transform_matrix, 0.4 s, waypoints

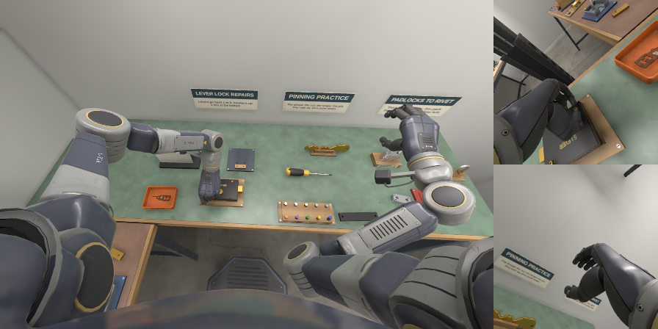R 479 -359 354, 77 -4 -64, 64 -3 77, 50, tips 15 14 124, 21 79 126, 4 79 125, -12 80 122, -28 82 109. L 389 169 34, 0 0 -100, 100 -9 0, 4, tips 18 -33 106, 18 -60 108, 6 -44 64, -10 -42 57, -22 -41 52. Base. Head 3 58. Camera 103 3 739, 53 3 -85, 5 -100 0
right matrix: 0.054 0.641 0.765 0.479 0.999 -0.034 -0.042 -0.359 -0.001 0.767 -0.642 0.354; gripper: 0.050; thumb: 0.015 0.014 0.124; index: 0.021 0.079 0.126; middle: 0.004 0.079 0.125; ring: -0.012 0.080 0.122; little: -0.028 0.082 0.109
left matrix: 0.085 0.996 0.000 0.389 0.996 -0.085 0.002 0.169 0.002 -0.001 -1.000 0.034; gripper: 0.004; thumb: 0.018 -0.033 0.106; index: 0.018 -0.060 0.108; middle: 0.006 -0.044 0.064; ring: -0.010 -0.042 0.057; little: -0.022 -0.041 0.052
base: 0.000 0.000 0.000
head: 0.054 1.012

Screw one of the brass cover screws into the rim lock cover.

right matrix: 0.055 0.641 0.765 0.479 0.999 -0.034 -0.043 -0.358 -0.001 0.767 -0.642 0.354; index: 0.021 0.080 0.126; little: -0.027 0.082 0.109
left matrix: -0.736 0.677 0.001 0.391 0.677 0.736 -0.003 0.169 -0.002 -0.002 -1.000 0.034; gripper: 0.006; thumb: 0.018 -0.033 0.105; index: 0.018 -0.063 0.108; middle: 0.006 -0.044 0.074; ring: -0.010 -0.042 0.063; little: -0.022 -0.041 0.057
